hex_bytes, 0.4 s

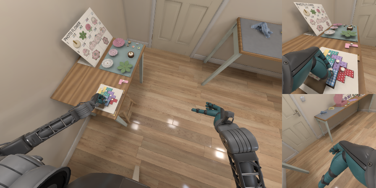R 323 529 147, -46 69 56, 89 30 35, 96, tips 15 -12 123, 21 106 124, 4 106 125, -13 107 122. L -279 756 267, 45 88 13, 38 -5 -93, 3, tips 16 -34 124, 16 -59 126, 7 -44 68, -10 -41 61. Base. Camera 1576, 0 92 39, 100 0 0

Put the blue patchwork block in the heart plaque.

8008008008008008000008008008008008008008008008008008008007DA81082089388E85AFFF800800800800800800800800800800800800800800800
